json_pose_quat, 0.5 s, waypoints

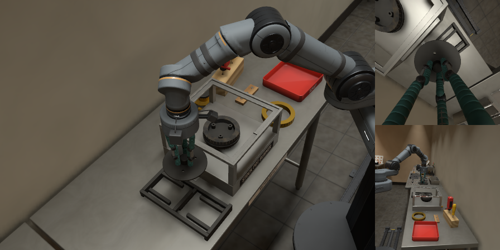R 659 80 210, 0 -1 -100, -76 65 0, 27. Base. Camera 609 791 1087, 3 -69 -72, -100 3 -7
{"arm": {"position": [0.659, 0.080, 0.210], "rotation": [0.002, 0.421, -0.907, 0.003], "gripper": 0.027}, "base": [0.000, 0.000, 0.000]}

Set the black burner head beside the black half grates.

{"arm": {"position": [0.671, 0.098, 0.082], "rotation": [-0.004, 0.422, -0.907, 0.004], "gripper": 0.015}}
